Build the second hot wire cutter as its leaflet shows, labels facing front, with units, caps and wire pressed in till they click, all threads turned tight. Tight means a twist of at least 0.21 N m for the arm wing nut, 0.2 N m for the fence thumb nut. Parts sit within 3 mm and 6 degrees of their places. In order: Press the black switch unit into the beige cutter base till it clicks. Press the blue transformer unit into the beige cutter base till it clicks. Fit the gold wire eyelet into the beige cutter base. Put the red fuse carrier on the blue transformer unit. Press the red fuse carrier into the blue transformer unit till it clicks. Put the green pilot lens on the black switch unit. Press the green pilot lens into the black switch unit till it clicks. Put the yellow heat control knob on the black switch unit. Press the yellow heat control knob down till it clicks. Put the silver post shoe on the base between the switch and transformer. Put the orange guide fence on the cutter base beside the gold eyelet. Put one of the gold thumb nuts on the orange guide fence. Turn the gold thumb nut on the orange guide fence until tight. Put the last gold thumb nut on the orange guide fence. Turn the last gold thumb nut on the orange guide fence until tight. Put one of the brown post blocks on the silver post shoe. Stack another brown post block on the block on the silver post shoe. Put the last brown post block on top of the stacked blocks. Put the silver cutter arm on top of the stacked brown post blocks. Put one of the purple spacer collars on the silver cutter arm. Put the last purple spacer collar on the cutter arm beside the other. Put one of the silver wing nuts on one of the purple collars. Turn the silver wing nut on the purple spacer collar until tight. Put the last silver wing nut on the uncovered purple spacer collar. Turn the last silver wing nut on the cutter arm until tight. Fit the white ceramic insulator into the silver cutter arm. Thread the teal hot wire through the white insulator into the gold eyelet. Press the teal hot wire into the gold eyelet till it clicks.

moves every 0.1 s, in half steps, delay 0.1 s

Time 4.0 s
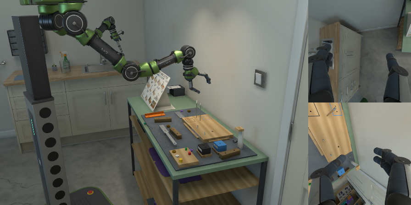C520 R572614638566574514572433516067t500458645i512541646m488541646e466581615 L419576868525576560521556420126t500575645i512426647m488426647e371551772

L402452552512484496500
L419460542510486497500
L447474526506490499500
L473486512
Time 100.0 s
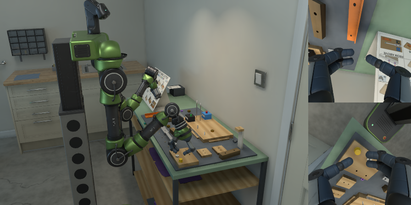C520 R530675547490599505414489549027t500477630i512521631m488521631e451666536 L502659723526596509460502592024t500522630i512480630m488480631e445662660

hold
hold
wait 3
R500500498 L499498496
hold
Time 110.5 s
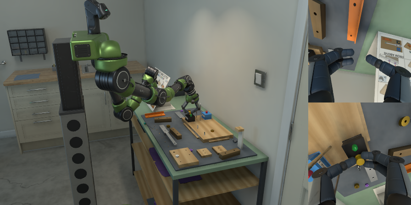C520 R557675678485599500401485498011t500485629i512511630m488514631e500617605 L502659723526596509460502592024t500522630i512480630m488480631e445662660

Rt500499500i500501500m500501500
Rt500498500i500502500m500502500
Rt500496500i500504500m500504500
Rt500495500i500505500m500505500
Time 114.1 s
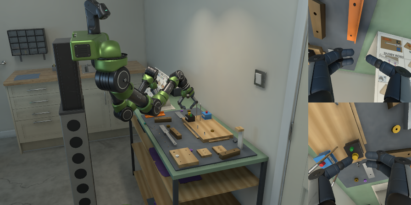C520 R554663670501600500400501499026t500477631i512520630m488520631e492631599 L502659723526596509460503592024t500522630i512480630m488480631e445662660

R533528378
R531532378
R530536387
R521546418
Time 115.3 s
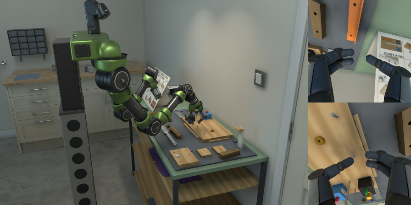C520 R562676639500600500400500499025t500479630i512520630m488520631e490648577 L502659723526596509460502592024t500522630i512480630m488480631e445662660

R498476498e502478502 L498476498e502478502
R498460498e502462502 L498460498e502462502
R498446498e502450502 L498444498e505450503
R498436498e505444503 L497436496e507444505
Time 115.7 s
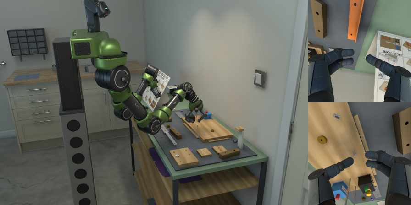C520 R562673639500600500400500499025t500479630i512520630m488520631e491646578 L502656723526596509460503592024t500522630i512480630m488480631e445659660

R500438498e504444501 L497438496e507444505
R500444498e502446502 L500444498e505448503
R499450496e502448500 L500448498e502448502
R497448496e502448500 L500448498e502448502
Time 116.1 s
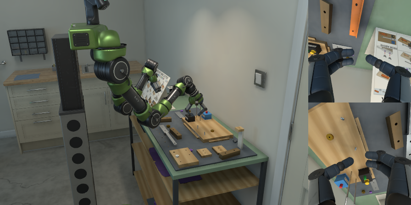C520 R562662639500600500400500499025t500479630i512520630m488520631e491636578 L502645723526596509460502592024t500522630i512480630m488480631e446650661

R497446496e502448500 L497446496e502448502
R498446498e502448502 L497446496e502448502
R498450498e502448500 L497448496e502448500
R500452498e502448500 L498450498e500448500
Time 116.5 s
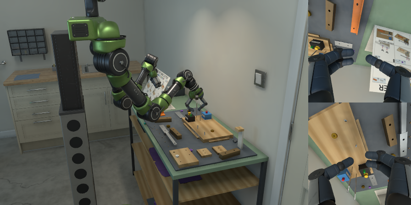C520 R562653639500600500400500499025t500479630i512520630m488520631e491627578 L502637723526596509460503592024t500522630i512480630m488480631e446641661

R500460498e500450498 L498460498e495450497
R499472496e500462498 L498474498e495464495
hold
R497496496
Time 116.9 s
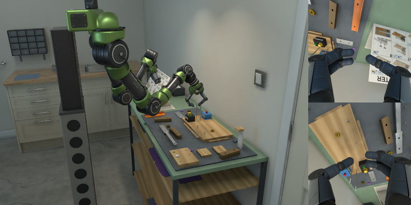C520 R563646639500600500400500499025t500479630i512520630m488520631e491619578 L502629723526596509460503592024t500522630i512480630m488480631e445633660

hold
L500496498
hold
L499496496i500499500m500499500
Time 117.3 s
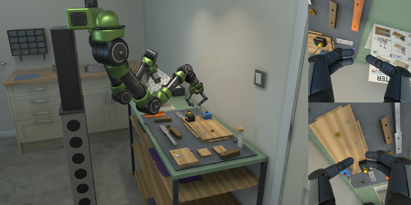C520 R562646639500600500400500499025t500479630i512520630m488520631e490618577 L502629723526596509460503592024t500522630i512480630m488480631e445632660

L512500496497494494500t500509499i500490500m500491500
L532506497492486485500t500517507i500482508m500482508
L563516499484476472500t500522515i500475516m500475516
L589524501478464459500t500524515i500473515m500472515
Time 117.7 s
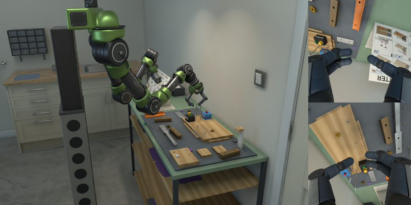C520 R562646639500600500400500499025t500479630i512520630m488520631e490618578 L504630723529595508457505590038t500529631i512473632m488473632e446632660

L604528503473454451500t500527509i500477508m500477508
L606528505469448452500t500529503i500476502m500476502
L600526506467446454500t500522501i500479501m500480501
L594524507465444456500t500513500i500485500m500484500
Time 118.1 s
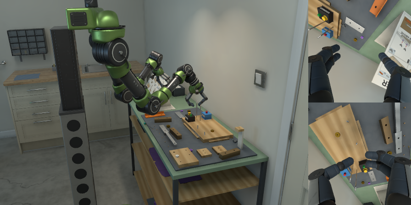C520 R562646639500600500400500499025t500479630i512520630m488520631e490618578 L521634724551586504442531575101t500561646i512442647m488442647e449631663

L584524506464442461500t500505500i500493500
L576524507463440465500
L568528508461438469500i500499500
L560530510460436475500
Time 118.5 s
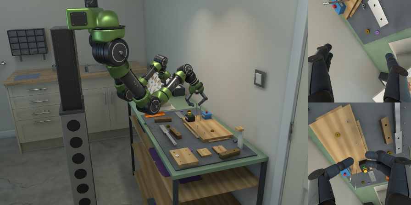C520 R562646639500600500400500499025t500479630i512520630m488520631e490618577 L537639726568573508432559543126t500574646i512427647m488426647e453629665

L550532511459436480500
L542534510459436484500
L536538509458436486500
L529540506458434490500
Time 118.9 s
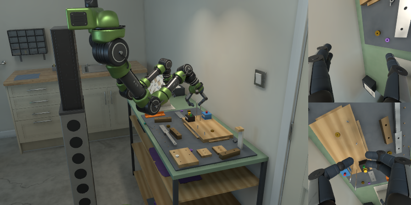C520 R562646639500600500400500499025t500479630i512520630m488520631e490618577 L548645728572567518432574499126t500574646i512426647m488426647e456627668

L521544503457434494500
L514546500458434500500
L509548495456434504500
L503548490457436508500
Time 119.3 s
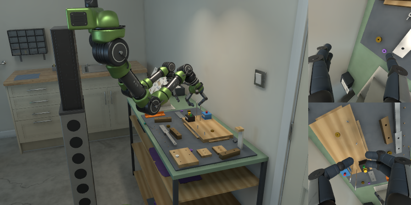C520 R562646639500600500400500499025t500479630i512520630m488520631e490618577 L552653730566570529445570455126t500574646i512426647m488426647e459625670

L498548484457436510500
L493548479458436514500
L488548473458436516500
L485546468456438520500
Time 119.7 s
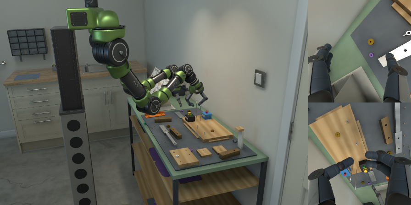C520 R562646639500600500400500499025t500479630i512520630m488520631e490619577 L552662728549581532466551421126t500574646i512426647m488426647e463623672

L480544460457440524500
L478538457457442526500
L475534451458442530500
L474530447456444533500
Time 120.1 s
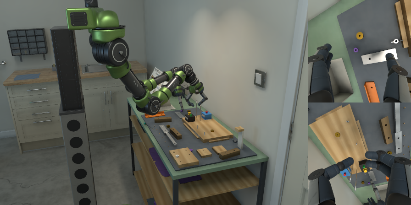C520 R562646639500600500400500499025t500479630i512520630m488520631e490619577 L549670722527594523494525403126t500574646i512426647m488426647e466621674

L477524449460450532500
L480518456467460527500
L484510470480474517500
L490502485489486510500
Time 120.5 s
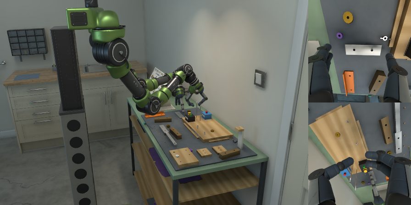C520 R562646639500600500400500499025t500479630i512520630m488520631e490619577 L544676713504600504522503402126t500574646i512426647m488426647e469618676

L495498493
hold
hold
hold
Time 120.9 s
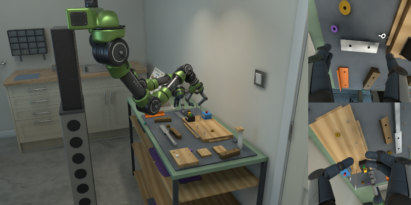C520 R562646639500600500400500499025t500479630i512520630m488520631e490619577 L543676711499600499528500404126t500574646i512426647m488426647e469618676

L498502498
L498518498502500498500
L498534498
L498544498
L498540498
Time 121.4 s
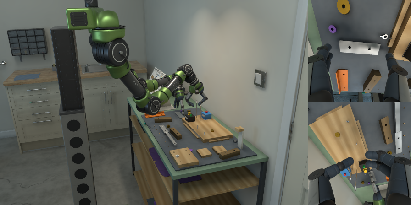C520 R562646639500600500400500499025t500479630i512520630m488520631e490619577 L543680711500600500528500404126t500574646i512426647m488426647e469618676

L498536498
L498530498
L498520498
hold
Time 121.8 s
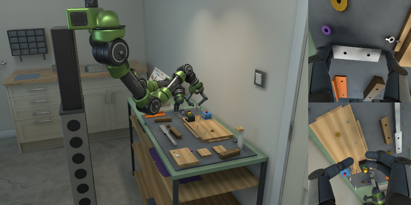C520 R562646639500600500400500499025t500479630i512520630m488520631e490619577 L543687711500600500528500404126t500574646i512426647m488425647e470618676

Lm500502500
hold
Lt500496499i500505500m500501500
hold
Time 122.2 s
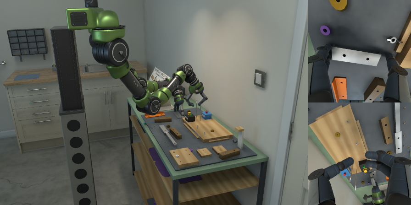C520 R562646639500600500400500499025t500479630i512520630m488520631e490619577 L543688711500600500528500404126t500574646i512426647m488425646e470618676

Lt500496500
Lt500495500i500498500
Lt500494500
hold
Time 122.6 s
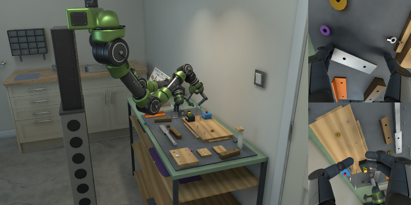C520 R562646639500600500400500499025t500479630i512520630m488520631e490619577 L543688711500600500528500404125t500569646i512429647m488425646e470618676

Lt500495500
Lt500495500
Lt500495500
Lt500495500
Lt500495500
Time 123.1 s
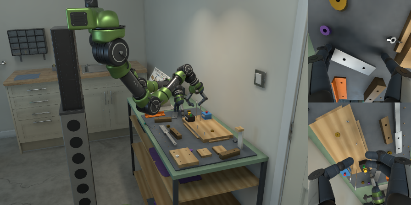C520 R562646639500600500400500499025t500479630i512520630m488520631e490619577 L543688711500600500528500404118t500561645i512427647m488425646e470618676

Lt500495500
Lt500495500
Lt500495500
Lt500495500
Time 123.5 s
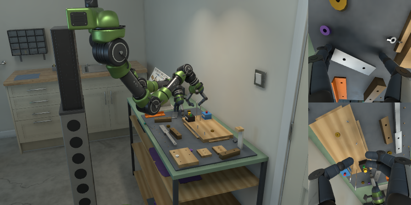C520 R562646639500600500400500499025t500479630i512520630m488520631e490619577 L543688711500600500528500404113t500556645i512427647m488425646e470618676

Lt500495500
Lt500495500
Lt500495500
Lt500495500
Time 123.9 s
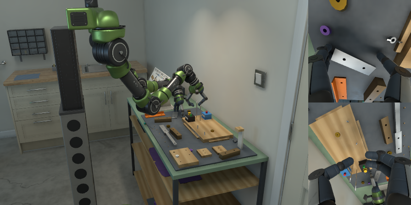C520 R562646639500600500400500499025t500479630i512520630m488520631e490619577 L543688711500600500528500404107t500550645i512427647m488425646e470618676

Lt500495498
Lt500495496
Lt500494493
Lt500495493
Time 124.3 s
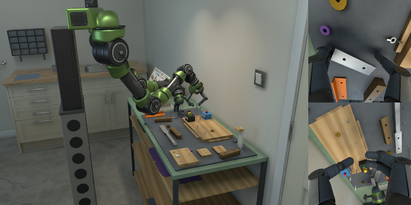C520 R562646639500600500400500499025t500479630i512520630m488520631e490619577 L543688711500600500528500404101t500544644i512427647m488425646e470618676

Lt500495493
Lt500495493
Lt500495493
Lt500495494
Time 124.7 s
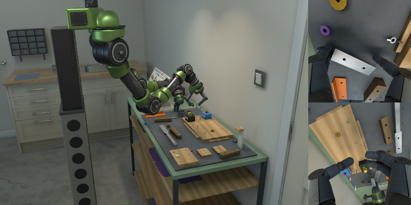C520 R562646639500600500400500499025t500479630i512520630m488520631e490619577 L543688711500600500528500404094t500537635i512427647m488425646e470618676

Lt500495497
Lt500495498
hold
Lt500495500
